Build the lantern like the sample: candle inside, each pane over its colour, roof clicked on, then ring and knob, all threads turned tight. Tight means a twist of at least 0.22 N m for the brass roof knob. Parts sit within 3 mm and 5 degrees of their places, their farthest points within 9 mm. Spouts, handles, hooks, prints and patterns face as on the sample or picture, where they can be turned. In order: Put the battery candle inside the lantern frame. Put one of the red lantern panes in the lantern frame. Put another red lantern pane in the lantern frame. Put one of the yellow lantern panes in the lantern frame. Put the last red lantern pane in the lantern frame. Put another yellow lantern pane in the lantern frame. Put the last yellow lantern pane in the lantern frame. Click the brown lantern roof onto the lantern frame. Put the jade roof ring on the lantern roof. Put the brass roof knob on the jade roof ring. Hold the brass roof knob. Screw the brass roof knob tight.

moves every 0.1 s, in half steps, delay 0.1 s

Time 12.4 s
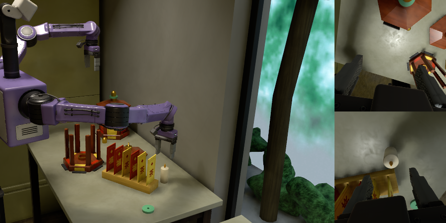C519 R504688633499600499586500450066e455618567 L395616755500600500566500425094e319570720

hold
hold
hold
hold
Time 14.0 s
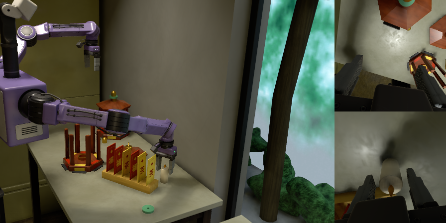C519 R505709634500600500588500452042e455625572 L395616755500600500566500425094e319570720

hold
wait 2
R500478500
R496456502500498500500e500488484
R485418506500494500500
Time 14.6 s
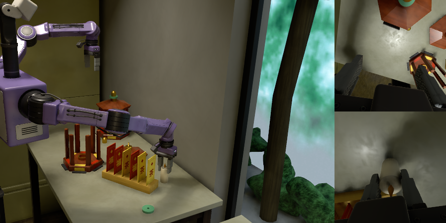C519 R505708634500600500588500452037e455625572 L395616755500600500566500425094e319570720

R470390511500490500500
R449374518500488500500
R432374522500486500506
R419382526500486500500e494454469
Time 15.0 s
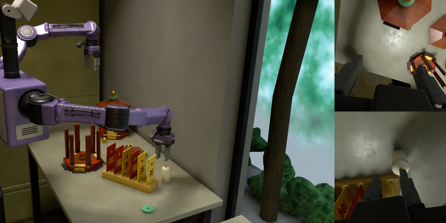C519 R500691636501600500590500457034e455619567 L395616755500600500566500425094e319570720

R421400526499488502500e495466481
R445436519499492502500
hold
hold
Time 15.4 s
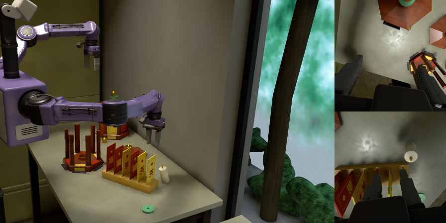C519 R488676639501600500593499462034e454612563 L395616755500600500566500425094e319570720

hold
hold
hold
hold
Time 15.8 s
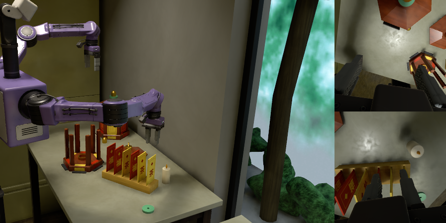C519 R488676639500600500593500463034e454612563 L395616755500600500566500425094e319570720

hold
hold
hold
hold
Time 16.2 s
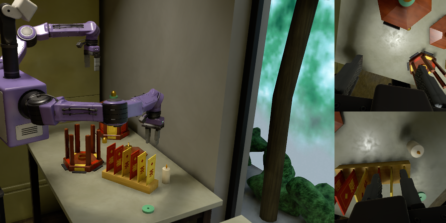C519 R488676639500600500593500463034e454612563 L395616755500600500566500425094e319570720

hold
R512500495500496500532
R529502487500490500500
R559504476500480500500
